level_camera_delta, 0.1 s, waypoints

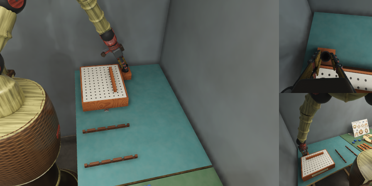R -36 797 1107, 39 91 17, 40 0 -92, 33. Base. Camera 1743, 5 68 73, 100 -8 0

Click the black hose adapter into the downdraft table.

R499500500500500499515 B500500500
